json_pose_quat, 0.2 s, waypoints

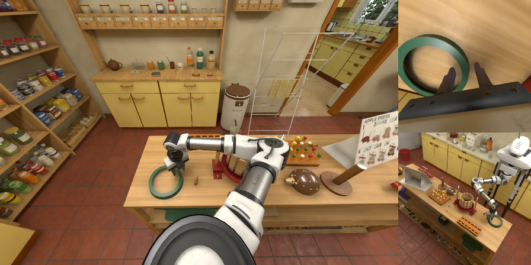R 618 108 36, 0 0 -100, 58 -81 -1, 44. Base. Head 0 44. Camera 252 0 669, 72 0 -69, 0 -100 0
{"arm": {"position": [0.618, 0.108, 0.036], "rotation": [0.003, -0.952, -0.307, 0.001], "gripper": 0.044}, "base": [0.000, 0.000, 0.000], "head": [0.000, 0.768]}

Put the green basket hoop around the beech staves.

{"arm": {"position": [0.618, 0.108, 0.030], "rotation": [0.002, -0.952, -0.306, 0.000]}}
